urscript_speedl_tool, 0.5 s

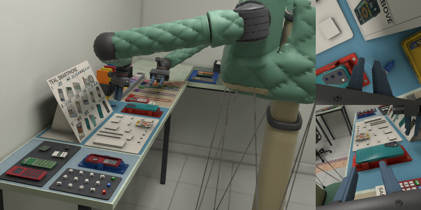R 28 604 2066, -21 33 -92, -97 0 23, 40. L -171 653 1925, -11 99 -8, -63 -1 77, 16. Base. Camera 723, 2 33 94, 100 -7 0

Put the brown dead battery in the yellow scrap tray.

speedl(in_tool([0.000, 0.000, 0.000, 0.00, 0.00, 0.00]), a=5) # right
rq_move(162) # right
speedl(in_tool([0.015, -0.202, 0.006, -0.08, -0.11, 0.71]), a=5) # left
rq_move(219) # left
set_base([0.000, 0.000, 0.000])
